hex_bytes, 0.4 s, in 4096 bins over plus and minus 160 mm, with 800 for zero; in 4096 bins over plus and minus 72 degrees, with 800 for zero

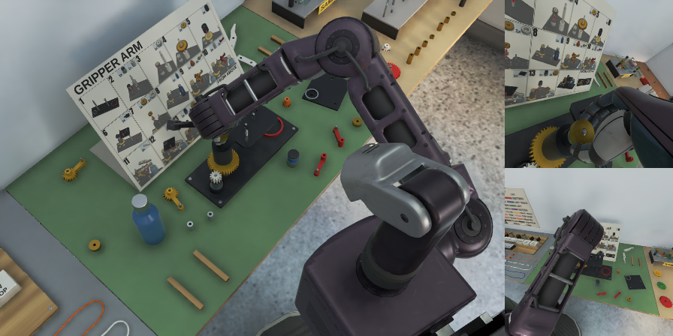R -70 850 620, 0 100 -1, 16 1 99, 31, tips 13 17 105, 21 60 106, 5 61 106, -9 35 48, -18 35 43. Base. Camera 1022, 0 85 53, 100 0 0

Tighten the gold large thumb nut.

7F88087FE7FD8003918588047EA80280282F8037FF8268028047F981B802803815800800800
